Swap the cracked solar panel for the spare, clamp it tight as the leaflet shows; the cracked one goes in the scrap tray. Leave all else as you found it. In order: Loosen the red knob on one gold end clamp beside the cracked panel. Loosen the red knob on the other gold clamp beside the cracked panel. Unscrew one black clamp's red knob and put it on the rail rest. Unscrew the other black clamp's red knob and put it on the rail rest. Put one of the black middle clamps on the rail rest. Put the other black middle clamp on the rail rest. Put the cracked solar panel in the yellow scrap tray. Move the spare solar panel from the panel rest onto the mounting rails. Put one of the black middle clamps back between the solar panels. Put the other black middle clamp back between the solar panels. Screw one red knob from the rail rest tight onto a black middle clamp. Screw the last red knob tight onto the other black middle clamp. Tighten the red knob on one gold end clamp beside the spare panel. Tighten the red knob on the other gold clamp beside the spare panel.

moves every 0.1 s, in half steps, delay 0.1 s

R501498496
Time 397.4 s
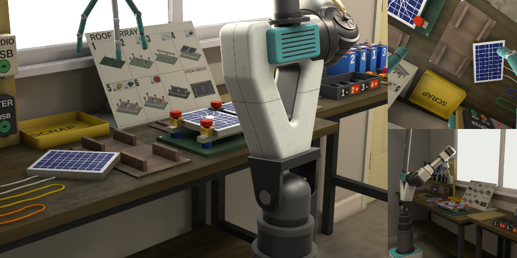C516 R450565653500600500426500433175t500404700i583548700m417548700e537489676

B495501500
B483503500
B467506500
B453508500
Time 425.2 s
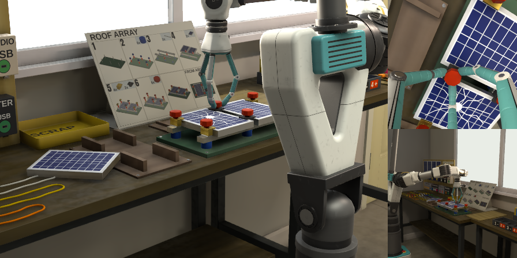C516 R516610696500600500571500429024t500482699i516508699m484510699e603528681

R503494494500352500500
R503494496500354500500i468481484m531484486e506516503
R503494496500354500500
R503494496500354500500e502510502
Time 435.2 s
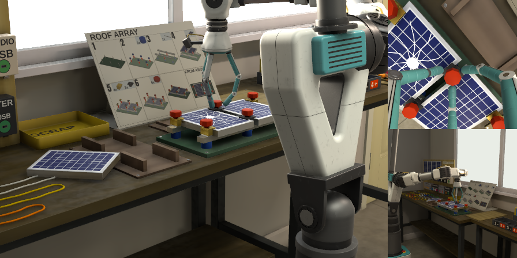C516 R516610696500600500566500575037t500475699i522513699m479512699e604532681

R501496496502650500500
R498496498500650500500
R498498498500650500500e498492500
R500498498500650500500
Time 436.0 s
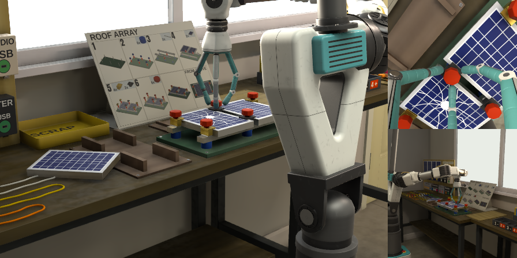C516 R516610696500600500569500427038t500475699i522513699m479512699e603528681

R501496496502650500500e501486496
R501498496500650500500
R500498498500650500500
R500498498500650500500
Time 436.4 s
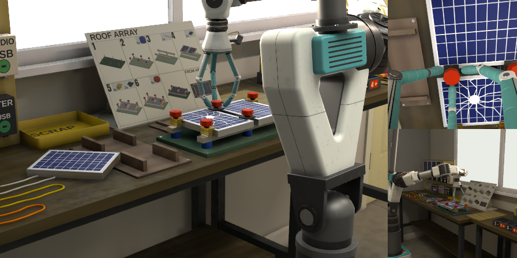C516 R516610696500600500503500400038t500475699i522513699m479512699e603526680

R500496498500650500500e494488497
R499496496500650500500
R499496496500650500500
R500498498500646500500t500502500i498499500m501499500e497484495
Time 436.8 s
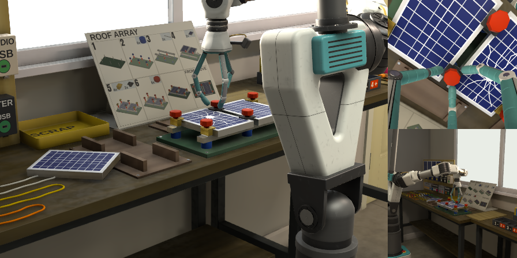C516 R516610696500600500428500431038t500475699i522513699m479512699e603524680

R500498498500626500500t500504500i496498500m503498500
R500496498500596500500t500504500
R501496496500540500500t500504500i496498500m503498500
R500498498500484500500t500504500i496498500m503498500
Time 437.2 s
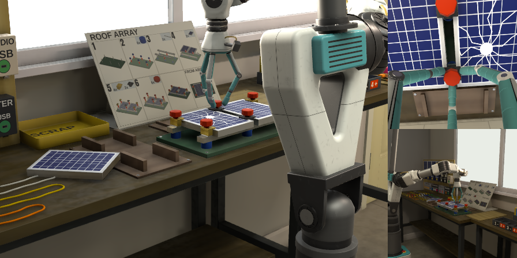C516 R516610696500600500400500491031t500478699i519511699m481511699e602521679

R501498496500426500500t500499500i496498500m499501500
R500498498500386500500t500504498i495496498m506497498
R500496498500362500500t500514495i484489493m519491493e505518505
R500496498500354500500t500523492i473483487m528484488
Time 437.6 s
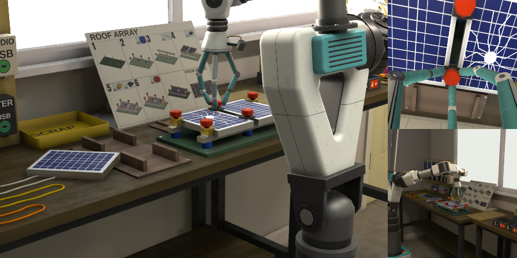C516 R516610696500600500416500445026t500480698i515510699m482510699e603523679

R500494498500350500500t500517495i479486491m522487492
R499494496500350500500m520487492
R499494496502350500500e501516504
R499494496502350500500
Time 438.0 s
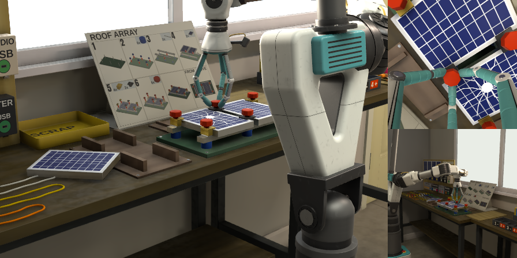C516 R516610696500600500474500404025t500481698i514510699m483510698e603525680

R499494496500350500500
R499494496500350500500t500518494i479485490m522487491e502510502
R499494496500350500500t500521493i476483489m525486490
R499494496500350500500t500523492i473481487m528484488
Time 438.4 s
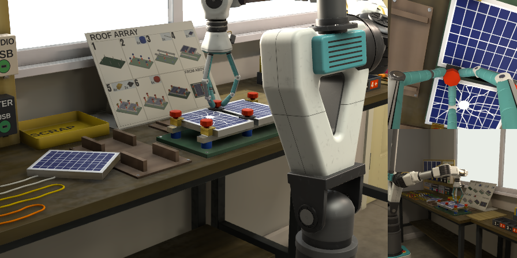C516 R516610696500600500553500415024t500481698i515510699m483509698e603528681

R499494496500350500500t500524491i471480486m529483487
R499494496500350500500e504514503
R499494496500350500500m528482487
R499494494500350500500
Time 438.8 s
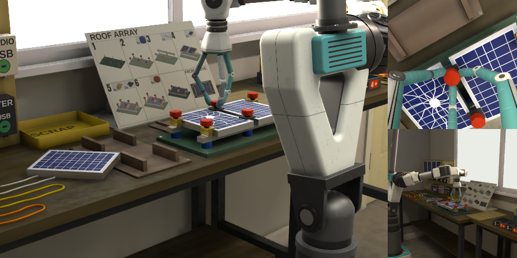C516 R516610696500600500598500483024t500481698i515510699m484510698e603529681

R501494494500350500500e504512503
R501494494500350502500
R501494494498350500500
R501494494498350500500e502512502
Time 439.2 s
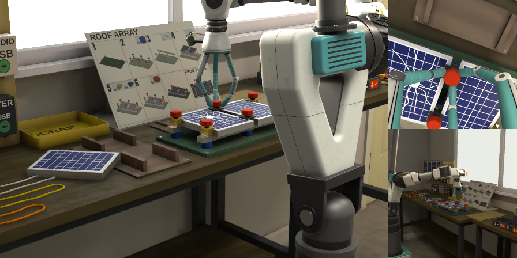C516 R516610697500600500579500561024t500481698i515510699m484510698e604531681

R501492494500350500500
R501492494500350500500
R501494494500350500500e502512502
R501494494498350500500
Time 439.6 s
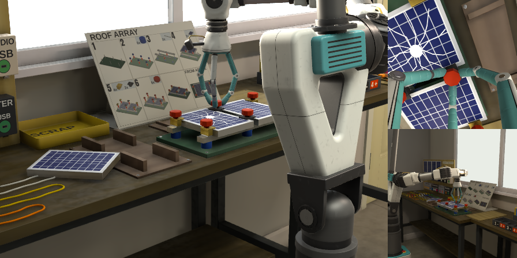C516 R516610696500600501508499600024t500481698i515510699m484510698e604532682

R501492494498350500500
R503492496498354500500t500518494i478484490m521485491e500510502
R503492496500372500500t500506498i492494497m508495497e502504500
R503494496500398500500t500499500i501500500m500501500
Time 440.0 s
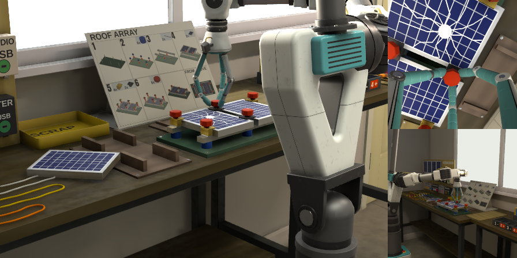C516 R516610696500600500433500574024t500481698i515510699m484510698e604534682

R503494496500436500500t500499500i501500500m499501500
Rt500498500i501500500m499501500
Rt500498500i501500500m499501500
Ri501500500
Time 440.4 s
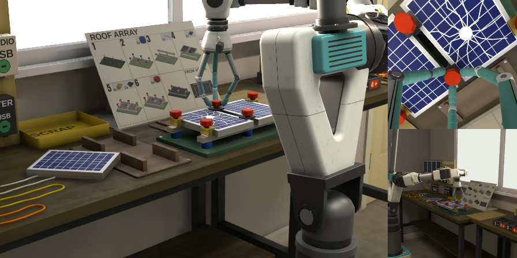C516 R516610696500600500411500545030t500479698i517512699m481511699e604534682

hold
Ri501499499
R499498496500512500500t500501500
R499498496500534500500
R501496496502568500500
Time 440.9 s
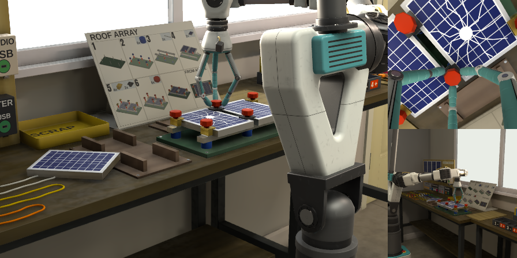C516 R516610696500600500413500550031t500478698i518512698m480512699e604534682

R500496498502604498500
R500496498500628498500e500490498
R500498498500642500500
R500498498500648500500
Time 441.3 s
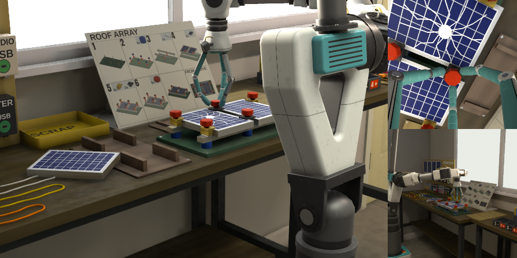C516 R516610696500600500450500587032t500479698i519512698m480512699e604534682

R501496496502650500500i499500501
R501496496500650500500e502492498
R499496496502650500500i498500500
R499496496500650500500
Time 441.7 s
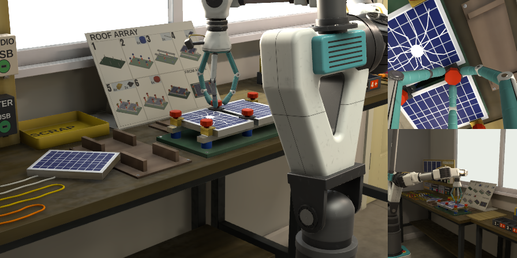C516 R516610696500600500530500595032t500479698i519512700m480512699e604532682

R501498496500650500500
R500498498500650500500i498500499e498492500
R500498498502650500500
R498496498502650500500
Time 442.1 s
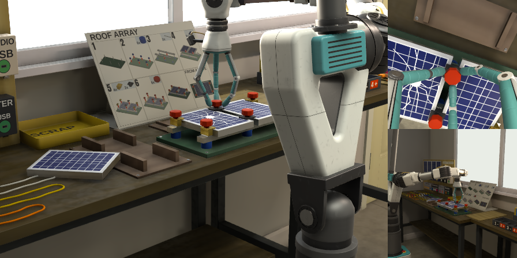C516 R516610696500600500591500542032t500478698i519512699m480512699e604531681

R499496496502650500500
R501496496500650500500
R501498496500650500500
R501498496500650500500
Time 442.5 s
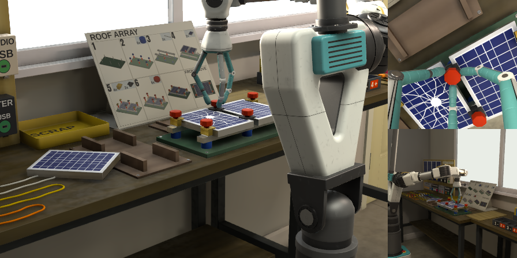C516 R516609696500600500592500461032t500478699i518512699m480512699e604529681

R500498498500650500500
R500496498500650500500e497478493
R500496498500650500500t500501499
R500496498500650500500i500499500
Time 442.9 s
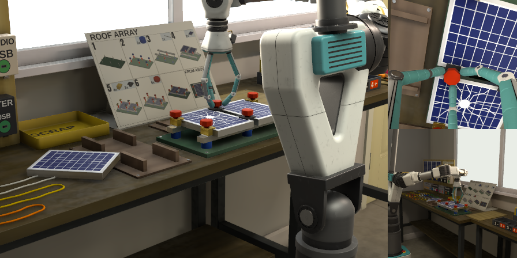C516 R516610696500600500533500406032t500478699i518512698m480512699e604529681

R501496496500650500500
R501496496500650500500e494488497
R499498496500650500500
R498498498500650500500i500501500
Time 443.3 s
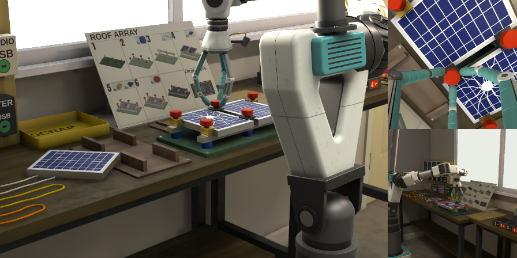C516 R516609696500600500452500412031t500478698i518512698m480512699e604525680

R500498498500650500500e494488497
R500498498500638500500t500496502i498498501m503497501
R501496496500616500500
R501496496500570500500m503497500
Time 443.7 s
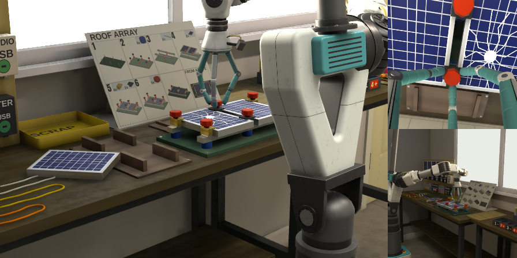C516 R516610696500600500404500474032t500476699i518511699m481511700e603522679

R500496498500512500500i500499500m500499499
R500498498500452500500t500510497i488493496m513491495
R500498498500402500500t500520494i476487490m525484490e502508502
R501496496500372500500t500526490i468481484m534480484
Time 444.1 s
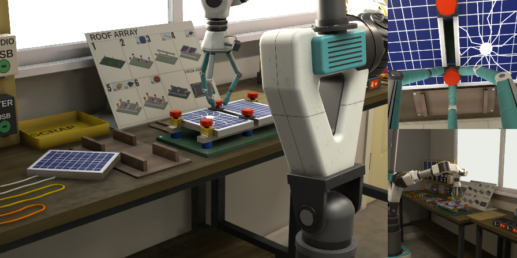C516 R516610696500600500402500479027t500479698i516510699m483510699e603522679

R503494496500356500500t500523492
R503494496500352500500t500522492i471480485
R500492498500350500500m533483485
R500492498502350500500i471479486e499514504
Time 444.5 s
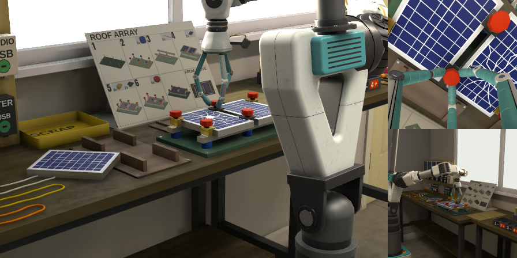C516 R516610696500600499454499411024t500480698i514510698m484509699e603525680

R500492498502350500500e499514504
R500492498502350500500e504510503
R500492498500350500500e503516505
R500492498500350500500e497514504
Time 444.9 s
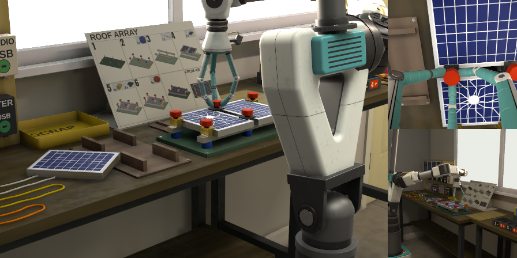C516 R516610696500600500535500406024t500480698i514510699m484509699e604527680

R498492498502350500500e501516504
R499492496502350500500e503512505
R499492496502350502500e504512503
R499492496500350500500e500510502
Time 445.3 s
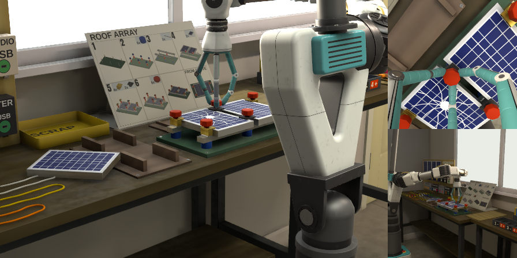C516 R516610696500600500588500453024t500480698i515510699m485509699e604529681

R499492496500350500500e500510502
R499492496500350500500e502514502
R499492496500350502500e504512503
R499492496500350502500i471479485m532484485
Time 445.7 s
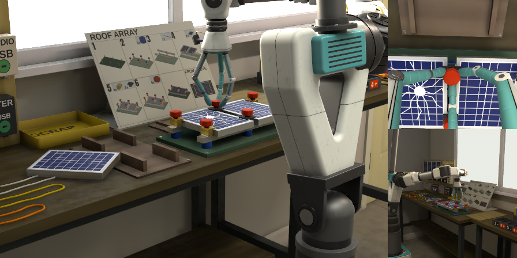C516 R516610696501600500594499534024t500480698i515509699m485509699e604530681

R499492494500350502500
R499492494500350500500
R499492494500350500500e502512502
R499492494498350500500e500510502
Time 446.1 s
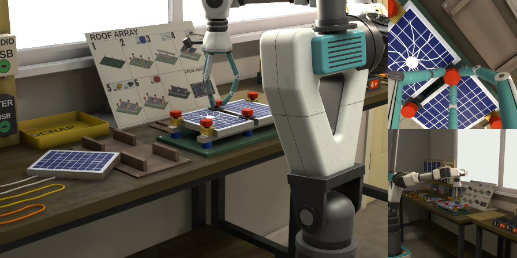C516 R516610697500600501529499596024t500480698i515509699m486510699e604532682

R499492494498350500500e500510502
R501492494498350500500e500510502
R501492494498350500500m531482485e500510502
R501492494500362500500t500511497i485490494m516491494
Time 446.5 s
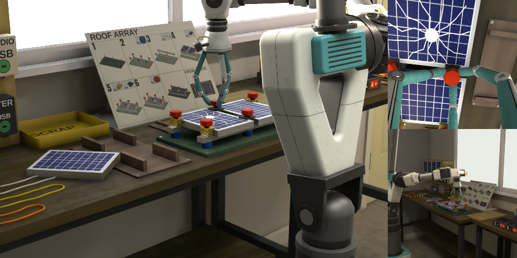C516 R516610697500600500458500591024t500480698i515509699m486510699e604533682

R501492494500384500500t500501500i500500501m501500500
R503492494500418500500t500499500i501500500m500501500
R503494494498452498500t500499500i502500500m500501500
Rt500498499i502500499m500501499
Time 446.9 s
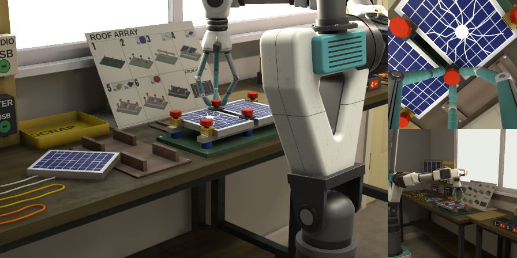C516 R516609696499600500413499549029t500479698i517511700m482511700e604534682

hold
Rt500499500
Rt500501500
R500498498502504500500t500502500
R500496498502524500500m502500499
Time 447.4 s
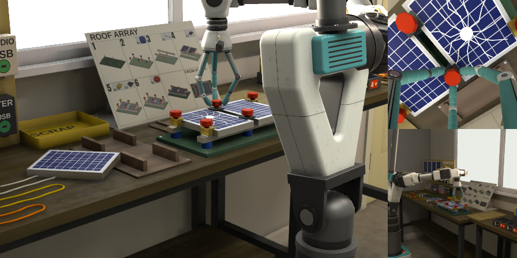C516 R516609696500600500410501544032t500477698i519511699m481512699e604535682

R500496498502550500500
R501496496500588500500e502492498
R501498496500618500500
R501498496500638500500m502498500
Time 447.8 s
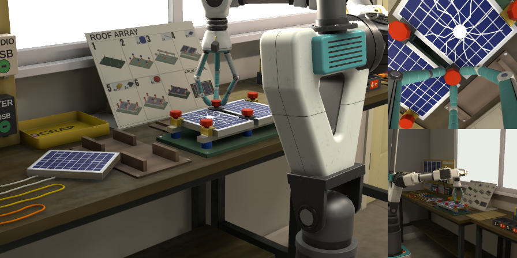C516 R516609696500600500422500563031t500479698i519511699m482513699e604534682

R501498496500646500500
R498498498500648500500m501498500e502494498
R498496498502650500500
R499496496502650500500
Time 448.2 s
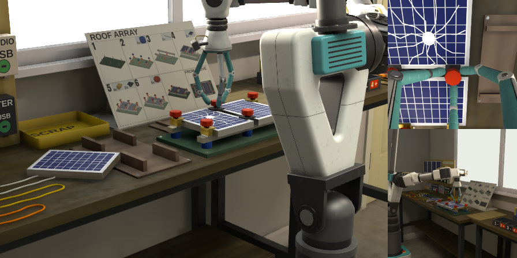C516 R516609696500600500489500599030t500479698i520511699m483513699e604533682

R501496496502650500500i498500500
R501498496500650500500i499500500e502492498
R500498498500650500500m501498499
R500498498500650500500i498499500m500499500
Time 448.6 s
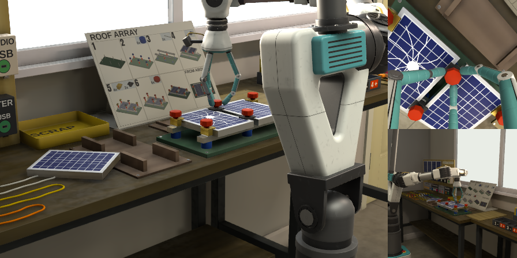C516 R516609696500600500566500575031t500479698i519511699m483512699e604532681

R498496498502650500500
R501498496500650500500e502492498
R501498496500650500500t500501500
R501496496500650500500i499500499m500501500
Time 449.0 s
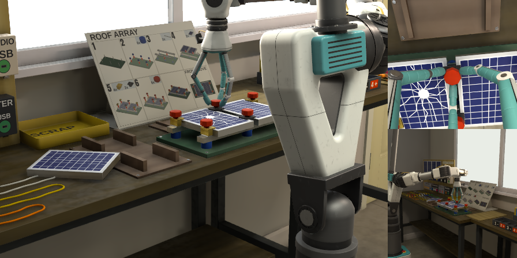C516 R516609696500600500600500501030t500478698i519511699m482512699e604530681

R500498498500650500500m500501500e499488496
R500498498502650500500t500502500i498500499
R500496498502650500500
R501496496500650500500i499500500
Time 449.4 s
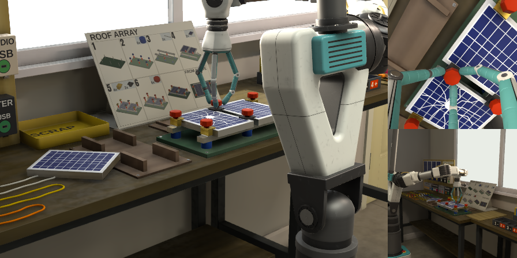C516 R516610696500600500568500427030t500478698i518511699m483513699e604528681

R501496496500650500500
R501498496500650500500e494488497
R499498496500650500500t500502499i501500500
R501496496500650500500m500499500
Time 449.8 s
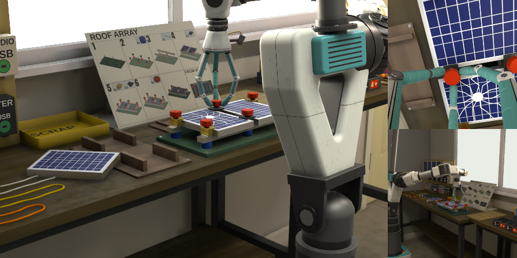C516 R516610696500600500481500402030t500478698i518511699m482513699e603525680

R499496496500650500500t500502499
R500498498500650500500e494488497
R498496498500646500500t500497502i499499501m498499501
R501496496500626500500t500496502i497498501
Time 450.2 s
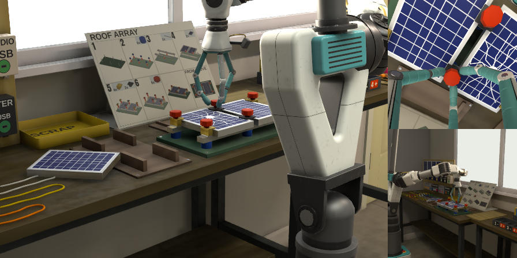C516 R516610696500600500421500439031t500479698i519511699m482513699e603524680

R501498496500596500500
R500498498500540500500i495498500
R500498498500484500500t500502500i498499499m502498499
R500496498500426500500t500511497i486492495m514491495e504510503
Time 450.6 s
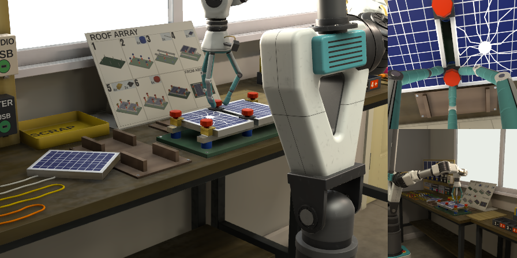C516 R516610696500600500400500493032t500475700i517509700m480512700e603522679

R500498498500386500500t500521493i475486489m526485489
R500496498500362500500t500524491i467481484m533482485
R500494498500354500500e503516505
R500494498500352500500i470480485
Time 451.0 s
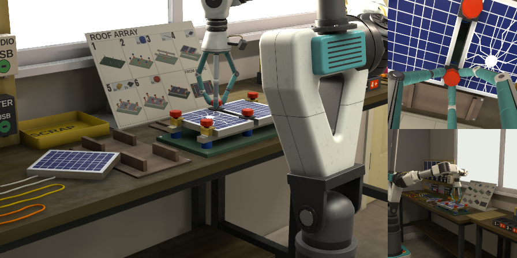C516 R516610696500600500422500437024t500481698i514510699m483509698e603525680

R500494498502350500500
R500494498502350500500i470479485e502510502
R498492498502350500500
R498492498500350500500
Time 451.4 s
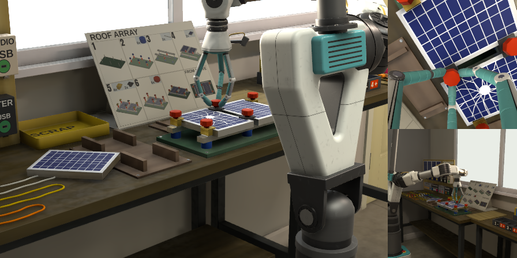C516 R516610696500600500483500401024t500481698i514510699m483509698e604526680

R498492498500350500500
R499492496500350500500e503516505
R499492496502350500500e504510503
R499492496502350502500e506512503
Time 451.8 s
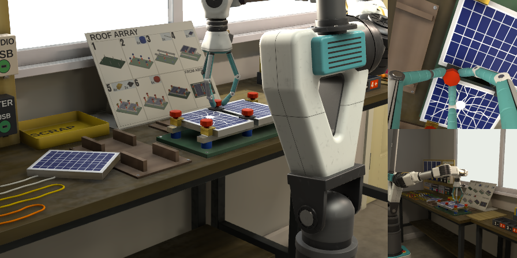C516 R516610696500600500569499428024t500481698i514509699m484509698e604528681

R499492496500350502500e504512503
R499492496500350500500e502516502
R499492494500350500500e502510502
R499492494500350500500
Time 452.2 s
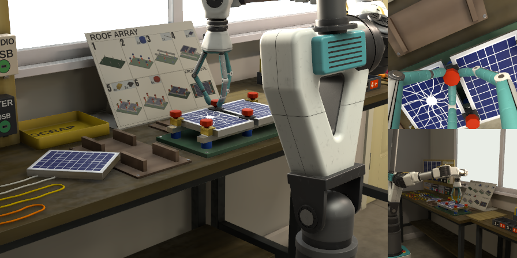C516 R516610697500600500600500492024t500481698i514509699m484509698e604529681

R499492494500350500500
R499492494500350500500
R501494494500350500500e504514503
R501498496500350500500
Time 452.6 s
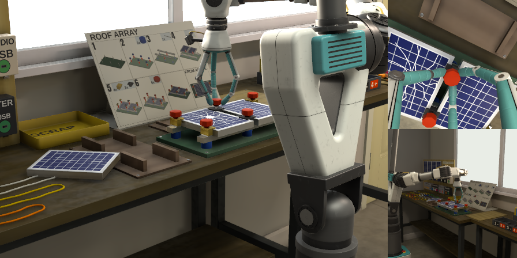C516 R516609696500600501565499576024t500481698i515509699m484510698e604531681

R501500496498350500500
R501500496498350500500e502512502
R501498496500350500500
R501498496500350500500
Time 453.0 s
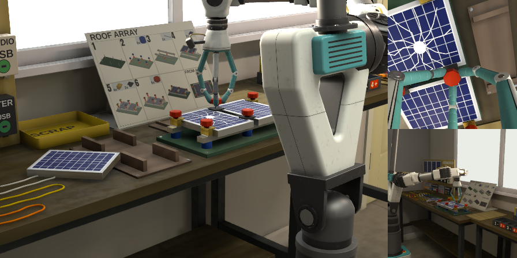C516 R516609696500600500488500599024t500481698i515509699m484510698e604533682

R501498496500354500500
R501498496500372498500e500510502
R501498496500398498500
R501498496500436500500
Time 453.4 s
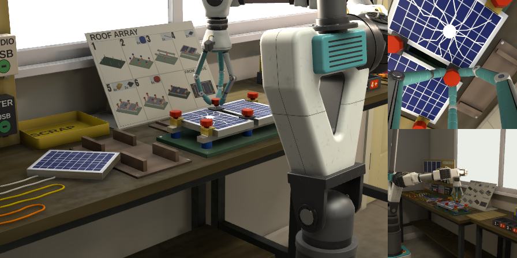C516 R516609696500600500422500562024t500481698i515509699m484510698e604534682

R501498496500468500500
hold
Rt500521493i469479484m529481486
hold
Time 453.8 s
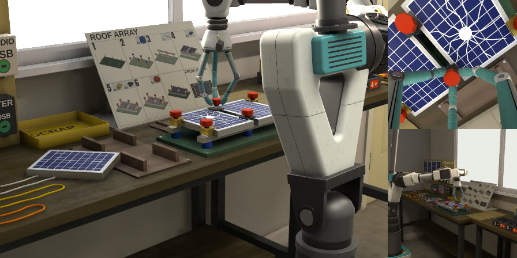C516 R516609696500600500411500545024t500481698i515509699m484510698e604535682

hold
R500484498500522500500
R500472498500548500500
R500458498500586500500e501478496
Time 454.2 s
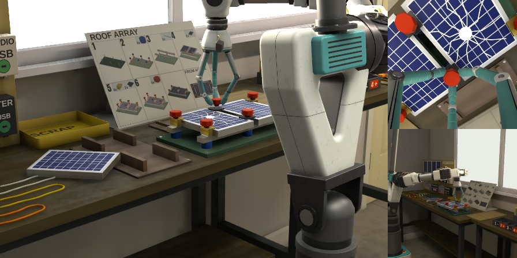C516 R516608696500600500413500549024t500481698i514509699m484509698e604534682

R498454498500612500500
R496458501500630500500
R490464511500638500500
R480474525500640500500e476484500
